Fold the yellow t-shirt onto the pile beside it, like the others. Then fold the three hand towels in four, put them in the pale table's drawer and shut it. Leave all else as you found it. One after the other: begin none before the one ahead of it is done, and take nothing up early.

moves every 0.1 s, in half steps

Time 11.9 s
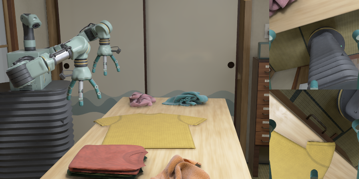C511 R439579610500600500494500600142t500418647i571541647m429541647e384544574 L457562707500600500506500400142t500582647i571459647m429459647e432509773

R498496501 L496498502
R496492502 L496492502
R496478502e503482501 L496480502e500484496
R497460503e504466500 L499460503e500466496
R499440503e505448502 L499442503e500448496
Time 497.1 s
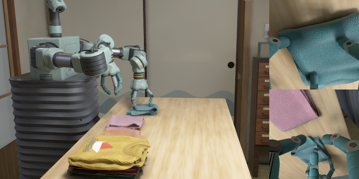C511 R473578641516598511465495593034t500475647i522513647m478513647e458533566 L503607684500600500600500507098t500557646i549471646m451472646e498543753

L496498495
Lt500505501i505497500m494496500
L497498497i504498500
L497500497t500504500i505497499m493496499
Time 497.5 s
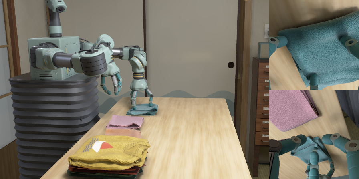C511 R473578641516598511465495593034t500475647i522513647m478513647e458533566 L503607683500600500600500507107t500562647i553469647m447469647e498543753

L497500497i504498500
L497500497i503499500
Lt500496500i496503501m503502501
Lt500490500i489507501m511506501
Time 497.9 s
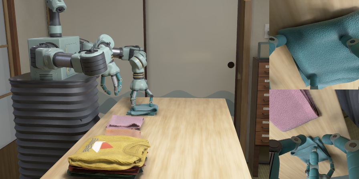C511 R473578641516598511465495593034t500475647i522513647m478513647e458533566 L503607683500600500600500507111t500562646i555468647m444468646e498544752

Lt500485500i482510500m517510501
Lt500484500i481511499m520512500
L496498502t500490500i489506499m513508499
Lt500494499m506504499
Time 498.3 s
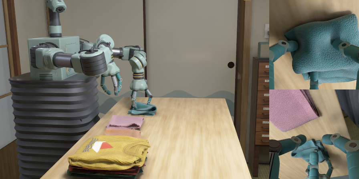C511 R473578641516598511465495593034t500475647i522513647m478513647e458533566 L503607682500600500600500507071t500546647i536479646m463479646e499544752

Lt500492499i496503499m506503499
Li497502499m504502499
Li498501500m503501500
Lt500497500m502501500
Lm501500500
hold
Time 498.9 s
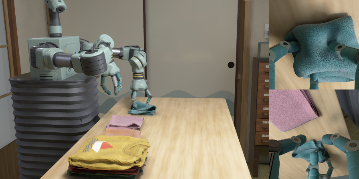C511 R473578641516598511465495593034t500475647i522513647m478513647e458533566 L503607683500600500600500507062t500539646i533481646m465480646e499544752

hold
L498494501i501500500m500500501
L498488501t500503501i503498501m498499501
L498480501t500506501i506497501m496498501
L498472501t500507500i506497500m495497500
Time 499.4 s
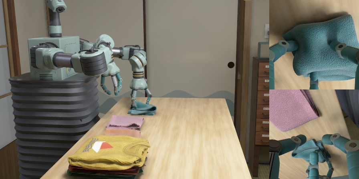C511 R473578641516598511465495593034t500475647i522513647m478513647e458533566 L503606683500600500600500507067t500542647i536479647m464479647e499543752

L498462501498498501500i504498500
L499454503496498500500t500502500m498499500
L501448508490496502500
L503446516486496502500
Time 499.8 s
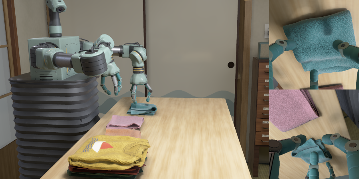C511 R473578641516598511465495593034t500475647i522513647m478513647e458533566 L503600683500600498600500508076t500546647i540477647m460477647e499539754

L506448524484496503500
L506454528482496504500
L508464532484496503500
L509476533485496505500
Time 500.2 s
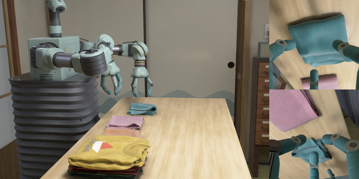C511 R473578641516598511465495593034t500475647i522513647m478513647e458533566 L504591687498599487599503511076t500546647i540477647m460477647e496538763

L508486538486496504500
L509490540486496504500
L511492543486496504500
L511492548488498503500
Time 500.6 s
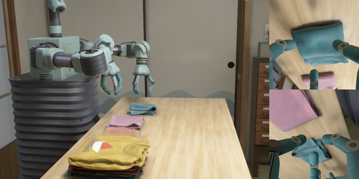C511 R473578641516598511465495593034t500475647i522513647m478513647e458533566 L506590694496598480599507512076t500546647i540477647m460477647e492539772

L512494552488498503500
L513492553487498501500
L512494556487498501500
L512494556487496501500
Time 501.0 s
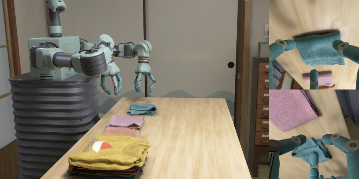C511 R473578641516598511465495593034t500475647i522513647m478513647e458533566 L509589702495596473599509513076t500546647i540477647m460477647e487541782

L512494556488496503500
L512494552488498503500
L512494545490498502500
L508496538490498502500
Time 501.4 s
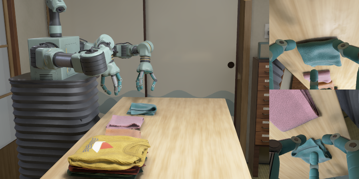C511 R473578641516598511465495593034t500475647i522513647m478513647e458533566 L511589710494594466598512514076t500546647i540477647m460477647e481541790

L506496528
L503496521
L501496513498500501500
hold
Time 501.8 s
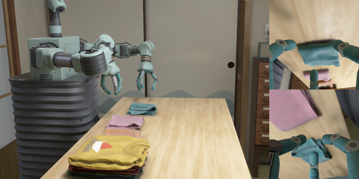C511 R473578641516598511465495594034t500475647i522513647m478513647e458533566 L512588714493593464598513514076t500546647i540477647m460477647e478542794

hold
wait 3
L497498497
L498496495
hold
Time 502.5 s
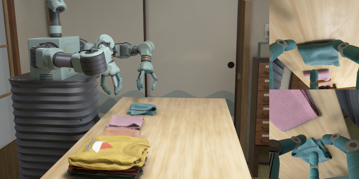C511 R473578641516598511465495593034t500475647i522513647m478513647e458533566 L512588714493593464598513514076t500546647i540477647m460477647e478542794

hold
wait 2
L497498497
R497498497 L496500495500498500500
L496502491
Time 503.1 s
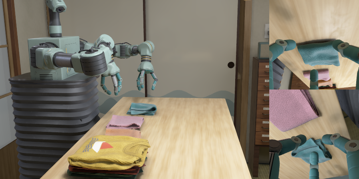C511 R473578641516598511465495593034t500475647i522513647m478513647e458533566 L512588713493593464598513514076t500546647i540477647m460477647e478542794

R496498495 L497502488
R496498495 L497502484503498501500
R495498494 L496504482503496501500
R497496493 L495504478504496500500
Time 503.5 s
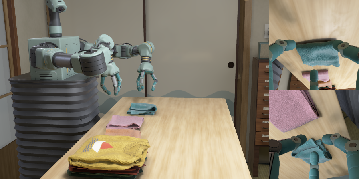C511 R472578640516598511465495593034t500475647i522513647m478513647e458533565 L512589711493593465598513516076t500546647i540477647m460477647e480542792

R496496491 L494506476504496500500
R496496491 L494506472504496500500
R496498491 L495506469503494501500
R496498491 L494506468503494501500
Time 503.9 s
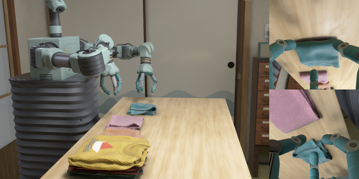C511 R472578639516598511465495593034t500475647i522513647m478513647e457533564 L511591706494594466597513519076t500546647i540477647m460477647e482543789

R496498491 L495508465504494500500
R493496490 L494508463504494500500
R493496490 L493510461504494500500
R494496487 L493510461505494502500
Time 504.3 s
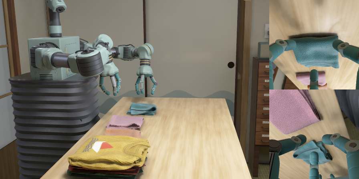C511 R471578637516598511465495593034t500475647i522513647m478513647e455533563 L511593700494595469596513523076t500546647i540477647m460477647e485544784

R494498487 L492512462505494502500
R494498487 L494510463505492502500
R492498488 L493512466504492500500
R492496488 L493512466504492500500
